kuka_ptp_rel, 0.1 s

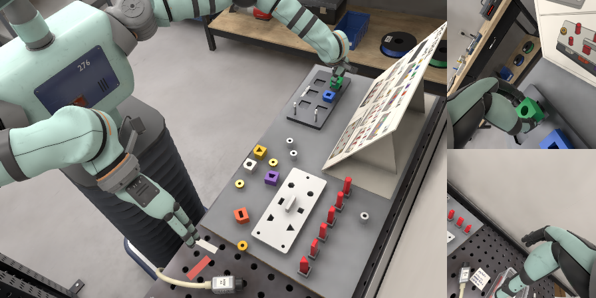R joints 114 58 -93 103 -122 80 -129, 525 -110 367, 0 0 -100, 100 0 0, 81, tips 13 -10 103, 18 89 104, 3 89 105. L joints 64 74 -97 59 99 -76 124, 433 635 63, -9 -11 -99, 10 -99 10, 29, tips 13 -19 104, 18 -60 105, 4 -61 105. Torso joints 340. Base. Camera 823 -190 866, -51 38 -78, 75 64 -18

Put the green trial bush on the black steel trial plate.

L: PTP_REL {A1 -0.17, A2 -0.54, A3 0.04, A4 -0.79, A5 0.37, A6 -0.16, A7 0.13}
L: GRIP(14.1)
